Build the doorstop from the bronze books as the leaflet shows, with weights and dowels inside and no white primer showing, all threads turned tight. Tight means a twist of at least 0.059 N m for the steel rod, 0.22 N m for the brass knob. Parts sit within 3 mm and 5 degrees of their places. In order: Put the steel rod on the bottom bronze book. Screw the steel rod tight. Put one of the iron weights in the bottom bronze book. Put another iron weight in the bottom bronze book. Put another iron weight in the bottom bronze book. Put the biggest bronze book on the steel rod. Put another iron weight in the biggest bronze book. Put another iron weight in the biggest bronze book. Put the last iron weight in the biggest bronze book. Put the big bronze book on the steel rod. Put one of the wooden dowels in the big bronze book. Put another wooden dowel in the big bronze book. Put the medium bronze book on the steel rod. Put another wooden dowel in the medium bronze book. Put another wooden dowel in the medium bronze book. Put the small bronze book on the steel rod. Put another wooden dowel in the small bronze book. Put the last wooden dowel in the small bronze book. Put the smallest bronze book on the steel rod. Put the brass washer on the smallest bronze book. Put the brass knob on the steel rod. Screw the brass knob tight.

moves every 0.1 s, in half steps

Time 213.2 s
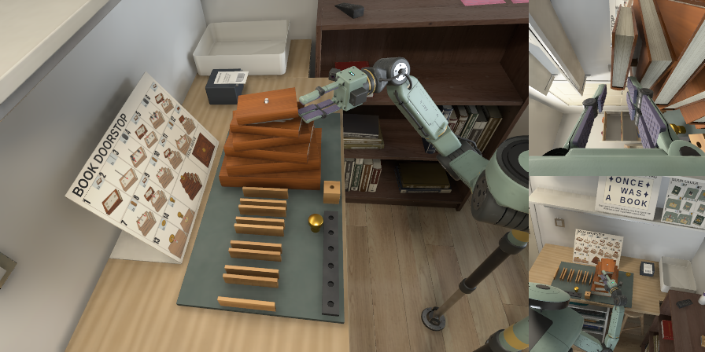C549 R514617401411500453500600500033e626684411

R515502497
R519500495
R519500495
R513500497
R504500498
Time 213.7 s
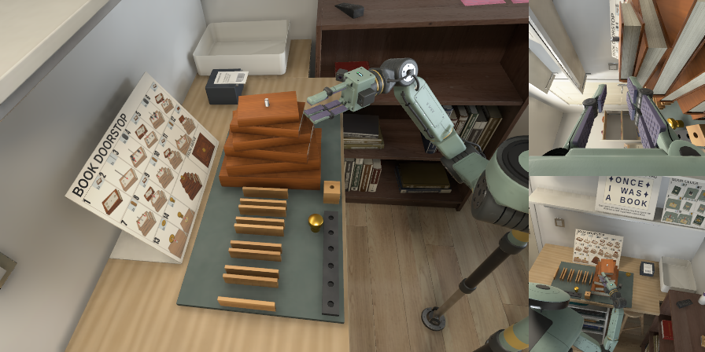C549 R518617400411500453500600500033e629685409

hold
hold
R500478500504500495500
R499454502509498489500
R488438506521498478500
R470434514531498468525
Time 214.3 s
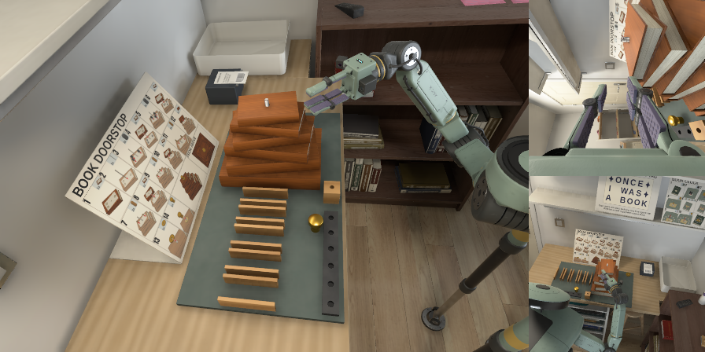C549 R517609401412511453509599508033e629671418

R445446523540496460500
R425466532541494456500
R412490539538494459500
R405508544536494462500e396370508
R404516545535494464500e390392493
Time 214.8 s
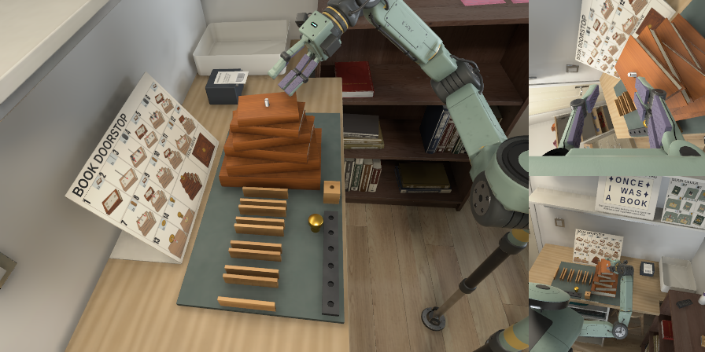C549 R498602410429558460542581542058e609626429

R404518545533494463500
R405520547533494463500
R404526548533492460500
R416542543534490458500
R426560537537488455500
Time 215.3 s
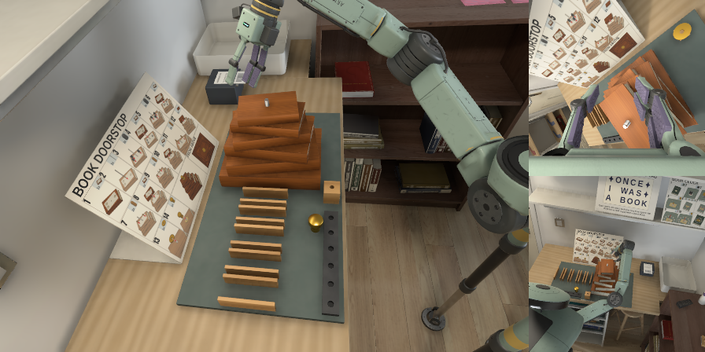C549 R473608422459588476560546566058e573601417

R449580528535486454500
R470592517531486456500
R487584513525490463500
R496568507520494472500
R502546504513496485500
